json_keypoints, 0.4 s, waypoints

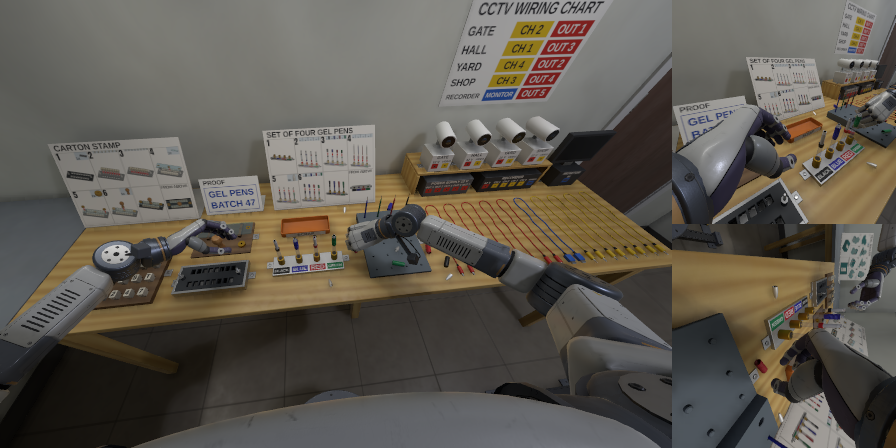R 563 -131 57, 60 7 -79, -27 95 -13, 13, tips 15 27 124, 16 66 125, 6 44 74, -10 40 66, -21 39 60. L 532 241 154, 3 -73 -68, -92 25 -30, 24, tips 15 -27 124, 21 -66 126, 4 -66 126, -12 -67 122, -27 -69 109. Base. Head -7 49. Camera 128 -9 654, 66 -8 -75, -12 -99 0
{"right": {"points": [490.7, -138.5, 152.8, 567.6, -146.5, 59.6, 558.5, -114.7, 55.3], "thumb": [15.2, 26.6, 124.4], "index": [15.5, 66.2, 125.3], "middle": [6.0, 43.7, 74.3], "ring": [-9.8, 40.1, 66.5], "little": [-21.4, 38.9, 60.1]}, "left": {"points": [528.4, 328.8, 235.9, 511.6, 246.4, 147.6, 552.0, 235.6, 160.9], "thumb": [15.1, -27.5, 124.3], "index": [20.9, -66.1, 125.6], "middle": [4.1, -66.5, 125.6], "ring": [-12.4, -66.9, 121.7], "little": [-27.5, -69.0, 109.2]}, "base": [0.0, 0.0, 0.000], "head": [-0.120, 0.849]}

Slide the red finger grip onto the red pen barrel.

{"right": {"points": [492.3, -141.2, 116.3, 570.2, -146.8, 23.7, 559.9, -115.0, 19.2], "thumb": [15.3, 26.7, 124.3], "index": [14.5, 67.0, 125.7], "middle": [5.8, 44.0, 74.1], "ring": [-10.0, 40.9, 66.1], "little": [-21.2, 38.9, 60.1]}, "left": {"points": [528.5, 327.8, 237.3, 511.3, 246.3, 148.2, 552.0, 235.3, 161.3], "thumb": [15.2, -27.1, 124.3], "index": [21.0, -66.4, 125.7], "middle": [4.1, -66.5, 125.4], "ring": [-12.4, -67.2, 121.7], "little": [-27.4, -68.7, 109.2]}, "base": [-0.2, -0.9, 0.000]}
